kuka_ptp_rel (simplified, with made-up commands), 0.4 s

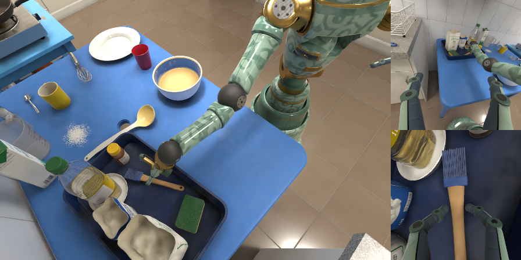R joints 59 26 45 40 -36 -63 154, 454 -574 745, 16 -52 -84, -91 24 -32, 22, tips 0 -15 96, 0 18 97. L joints 67 43 -30 140 -102 68 -58, 342 13 1052, 41 -83 -38, -86 -49 16, 83, tips 0 50 96, 0 -49 97. Torso joints 273. Camera 651 -370 1397, -50 -7 -86, -2 100 -7

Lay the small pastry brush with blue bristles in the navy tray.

R: PTP_REL {A1 0.80, A2 -2.95, A3 -0.20, A4 14.80, A5 0.48, A6 -11.70, A7 -6.85}
R: GRIP(38.9)
R: SET_thumb({thumb_x 0.0, thumb_y -7.0, thumb_z 0.1})
R: SET_index({index_x 0.0, index_y 4.9, index_z 0.0})
